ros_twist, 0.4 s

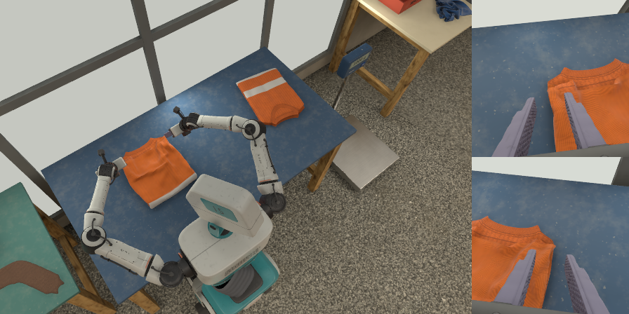R 701 -129 111, 53 27 -80, 17 -96 -21, 45. L 695 180 110, 54 -23 -81, -12 -97 21, 44. Base. Camera -295 249 1684, 38 -31 -87, -60 -80 3

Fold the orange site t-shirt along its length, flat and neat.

right_twist: {linear: {x: -0.005, y: 0.028, z: 0.008}, angular: {x: -0.16, y: 0.03, z: -0.12}}
right_gripper: {position: 0.045}
left_twist: {linear: {x: -0.009, y: -0.028, z: 0.010}, angular: {x: 0.15, y: 0.01, z: 0.12}}
left_gripper: {position: 0.047}
cmd_vel: {linear: {x: 0.000, y: 0.000}, angular: {z: 0.000}}
